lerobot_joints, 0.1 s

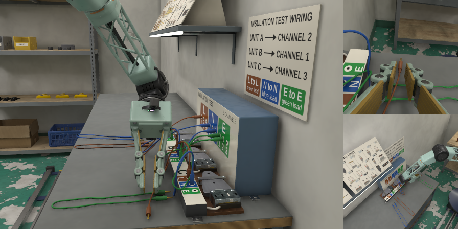R joints -47 69 70 -29 89 -24, 663 433 56, -9 -80 -60, -99 11 1, 21. Torso joints 157. Base. Camera 618 -262 404, 14 96 -24, 99 -14 1
{"j1.pos": -46.6, "j2.pos": 68.6, "j3.pos": 70.0, "j4.pos": -28.8, "j5.pos": 88.6, "j6.pos": -23.9, "grip.pos": 12, "t1.pos": 157.3, "forward.pos": 0.0, "left.pos": 0.0, "turn_left.pos": 0.0}

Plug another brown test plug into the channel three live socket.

{"j1.pos": -46.7, "j2.pos": 68.2, "j3.pos": 70.6, "j4.pos": -29.0, "j5.pos": 87.9, "j6.pos": -23.5, "grip.pos": 12, "t1.pos": 157.4, "forward.pos": 0.0, "left.pos": 0.0, "turn_left.pos": 0.0}
